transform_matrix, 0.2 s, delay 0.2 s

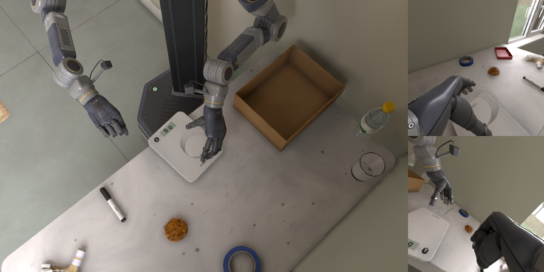R 427 -100 163, 34 41 -85, 54 66 53, 0, tips 21 44 80, 18 47 124, 6 43 74, -10 40 66, -22 39 59. L 415 121 123, 31 -46 -84, -83 -55 0, 96, tips 15 13 123, 22 -107 124, 4 -97 126, -12 -96 121, -28 -96 107. Camera 806 195 1188, -36 -5 -93, -14 99 0
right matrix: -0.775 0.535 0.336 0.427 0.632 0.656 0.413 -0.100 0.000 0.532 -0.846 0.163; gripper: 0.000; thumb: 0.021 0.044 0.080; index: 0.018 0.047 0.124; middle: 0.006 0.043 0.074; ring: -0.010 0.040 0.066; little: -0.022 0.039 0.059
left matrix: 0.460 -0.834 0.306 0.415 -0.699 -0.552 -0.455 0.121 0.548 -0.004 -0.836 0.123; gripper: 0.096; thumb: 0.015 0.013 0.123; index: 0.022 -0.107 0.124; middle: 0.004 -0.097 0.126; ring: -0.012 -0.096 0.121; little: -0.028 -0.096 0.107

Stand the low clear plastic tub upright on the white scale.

right matrix: -0.775 0.536 0.335 0.427 0.632 0.656 0.413 -0.101 0.001 0.532 -0.847 0.163; index: 0.018 0.048 0.125; little: -0.021 0.039 0.060
left matrix: 0.416 -0.868 0.271 0.404 -0.723 -0.497 -0.481 0.087 0.552 0.004 -0.834 0.086; gripper: 0.084; thumb: 0.015 0.002 0.126; index: 0.020 -0.100 0.126; middle: 0.004 -0.094 0.126; ring: -0.012 -0.094 0.121
